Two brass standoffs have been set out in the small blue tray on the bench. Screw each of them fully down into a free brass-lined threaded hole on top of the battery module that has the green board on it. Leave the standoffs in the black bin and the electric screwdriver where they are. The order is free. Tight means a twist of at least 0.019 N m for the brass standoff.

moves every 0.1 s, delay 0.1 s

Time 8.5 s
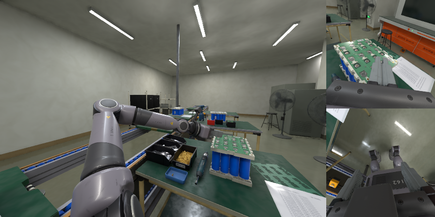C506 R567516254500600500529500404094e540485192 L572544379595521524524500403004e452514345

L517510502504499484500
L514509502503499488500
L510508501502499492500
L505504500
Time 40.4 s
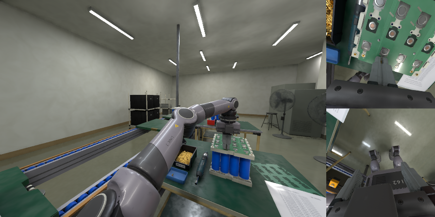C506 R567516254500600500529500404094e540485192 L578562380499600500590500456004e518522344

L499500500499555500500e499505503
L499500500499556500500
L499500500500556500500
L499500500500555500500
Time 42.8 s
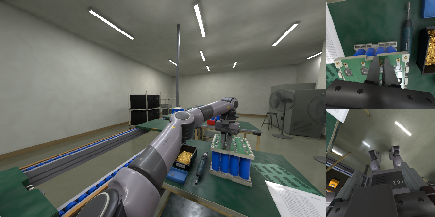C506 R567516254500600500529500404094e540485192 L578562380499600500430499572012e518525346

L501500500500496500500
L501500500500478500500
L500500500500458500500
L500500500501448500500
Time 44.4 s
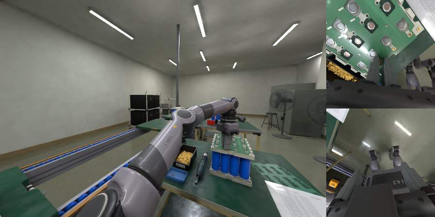C506 R567516254500600500529500404094e540485192 L578562380499600500516500401012e518523345

L500499500501446500500
L500499500501446500500
L500500500500446500500
L500500500500446500500e501501501
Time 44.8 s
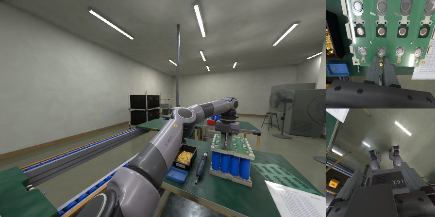C506 R567516254500600500529500404094e540485192 L578562380500600500582500443012e518521344

L500500500500446500500
L500500500500445501500
L500500499500446501500
L500500499501446500500
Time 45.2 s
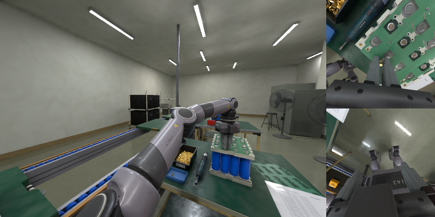C506 R567516254500600500529500404094e540485192 L578562380499600500598501521012e518521344

L500500500501446500500
L500500501500446500500
L500500500500450500500
L500500500500468500500e499501501
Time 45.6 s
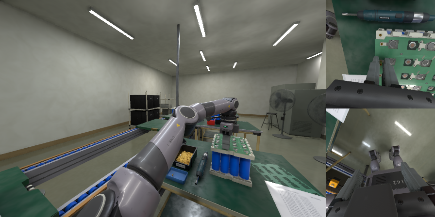C506 R567516254500600500529500404094e540485192 L578562380499600500553501585012e518520343

L500500500500488500500
hold
hold
L500499500500500500488
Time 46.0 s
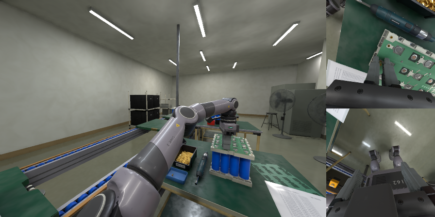C506 R567516254500600500529500404094e540485192 L578562380499600500527500596012e518520343

hold
hold
hold
L500500500500504500500
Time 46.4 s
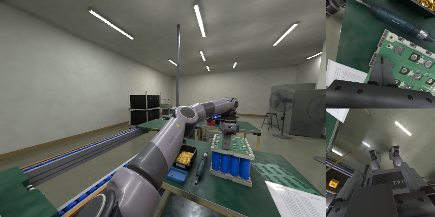C506 R567516254500600500529500404094e540485192 L578562380499600500527500596004e518520343

L500501500500523500500
L500501500500543500500
L500501500500552500500
L500501500499554500500
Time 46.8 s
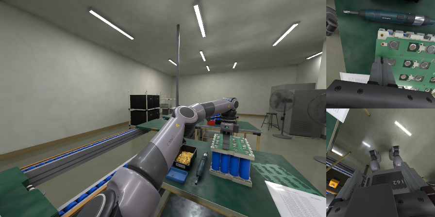C506 R567516254500600500529500404094e540485192 L578562380499600500556500583004e518520343

L500501500499554500500
L500501500500554500500
L500501500500554500500e499505503
L500501500499554500500
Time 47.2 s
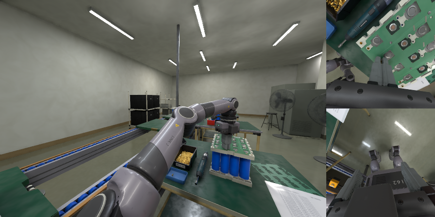C506 R567516254500600500529500404094e540485192 L578562380500600500599500517004e518521344

L499501500499554500500
L499501500500554500500
L499501500500555500500
L499501500500555501500
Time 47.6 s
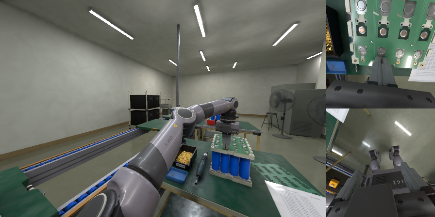C506 R567516254500600500529500404094e540485192 L578562380500600500574500433004e518522344

L499500500500554501500
L499500500499554501500e500505501
L499500500499554500500
L499500500499554500500
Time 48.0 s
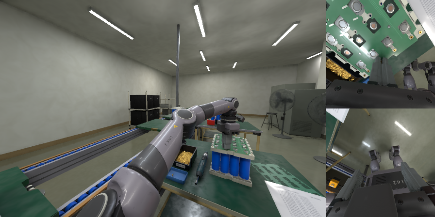C506 R567516254500600500530500404094e540485192 L578562380499600500513500401004e518523345

L499500500500554500500
L499500500500554500500
L499500501500554500500
L499500501499554500500
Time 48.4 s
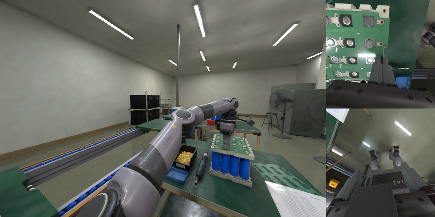C506 R567516254500600500529500404094e540485192 L578562380500600500430500429004e517523345

L499500501500554500500e501505502
L499500501500554500500
L499500501500554500500
L499500501500554500500
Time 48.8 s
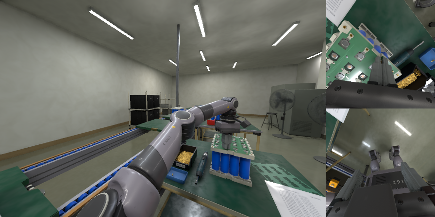C506 R567515254500600500529500404094e540485192 L578562380500600500400500501004e518524346

L499500501500555500500
L499500501500551500500
L500500501500531500500
L500500501500511501500
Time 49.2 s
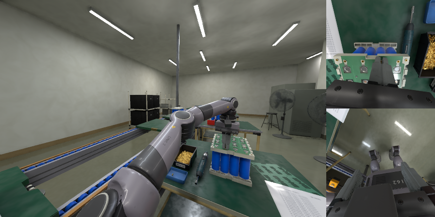C506 R567516254500600500529500404094e540485192 L578562380500600500428500569004e517524346

hold
hold
L500500501501499500510
L500500501500499500508
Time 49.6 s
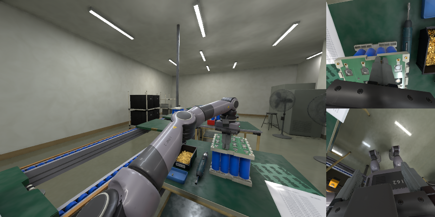C506 R567516254500600500529500404094e540485192 L578562380499600500431500572004e518525345

hold
hold
hold
L500500499501500500500
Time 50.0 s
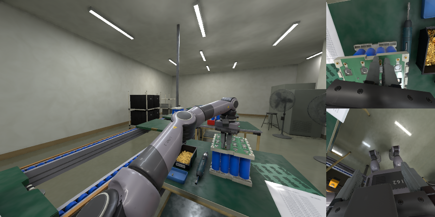C506 R567516254500600500529500404094e540485192 L578562380499600499430500572012e518525345

L500500499501496500500
L500500500500478500500
L500500500500458500500e500502501
L500500500501448500500
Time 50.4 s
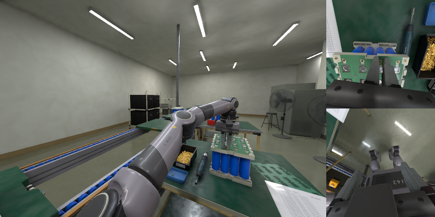C506 R567516254500600500529500404094e540485192 L578562380499600500421499562012e518524345

L500501500500446500500
L500500500500446500500
L500500500501446500500
L500499500501446500500
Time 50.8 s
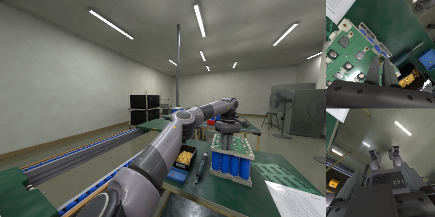C506 R567516254500600500529500404094e540485192 L578562380499600500402499478012e518524345

L501499500500446500500
L501500500500445500500e500502500
L500501500501446500500
L499500500501446500500
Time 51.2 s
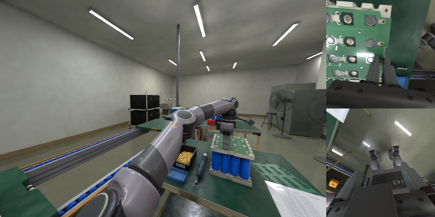C506 R567516254500600500529500404094e540485192 L578562380499600500449499414012e518524345

L500499500501446500500
L500500500500446500500
L500500500500445500500
L500500500500446500500
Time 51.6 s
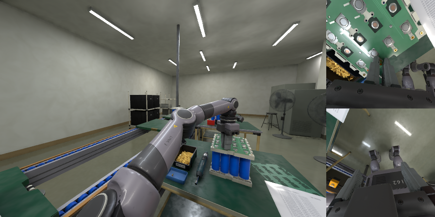C506 R567516254500600500529500404094e540485192 L578562380499600500526500403012e518523345

L501500500501446500500e500500500
L500500500501446500500
L500500500500446500500
L500499500500446500500
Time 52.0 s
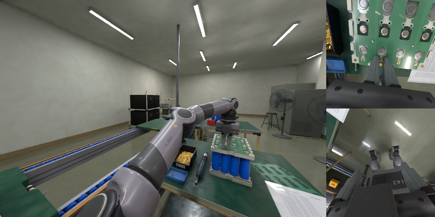C506 R567516254500600500529500404094e540485192 L578562380499600500582501443012e517522345

L500500500500446500500
L500500500501446500500
L500500500500446501500e501502498
L500500500500446500500
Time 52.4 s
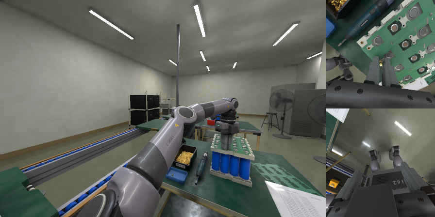C506 R567516254500600500529500404094e540485191 L578562380500600500598500520012e518521344

L500501500500445500500
L499500500500445500500
L500499500500450500500
L500500500500469500500
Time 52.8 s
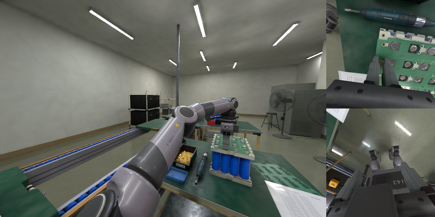C506 R567516254500600500529500404094e540485192 L578562380500600500553500585012e518520343

L500500500500488501500
hold
hold
L500500500500501500488
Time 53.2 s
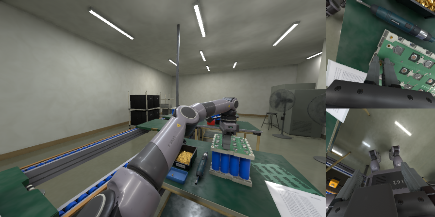C506 R567516254500600500529500404094e540485192 L578562380499600500527501596012e519520343

hold
hold
hold
L500500500500503500500
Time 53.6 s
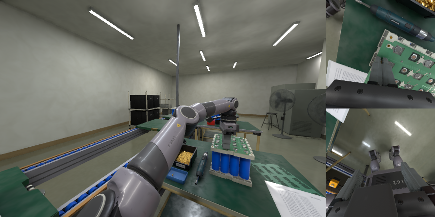C506 R567516254500600500529500404094e540485192 L578562380499600500528501596004e519520343

L500500500500522499500
L500500500500542499500
L500500500500552500500
L500500500500554501500e501505502
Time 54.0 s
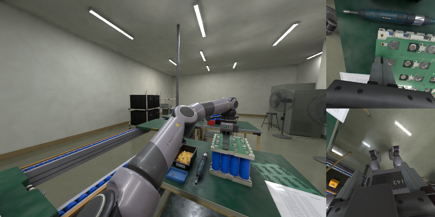C506 R567516254500600500529500404094e540485192 L578562380500600500564500577004e518520343

L500500500499554500500
L500500500499554500500
L500500499500554500500
L500500499500554500500
